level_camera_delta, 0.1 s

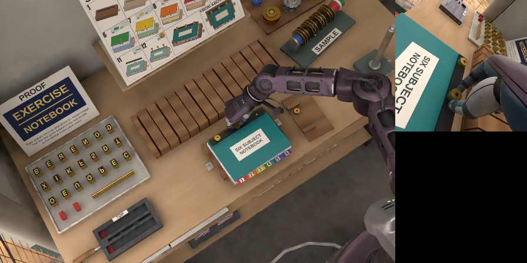R 1 1327 564, -1 100 -1, -92 -2 -39, 5, tips 13 30 105, 13 56 105, 6 37 58, -8 34 53, -18 33 47. Base. Camera 1413, -8 92 38, 100 9 0

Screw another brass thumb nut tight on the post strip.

R500500500500500500506t500496500i500504500m500500499r500500500l500500500 B500500500
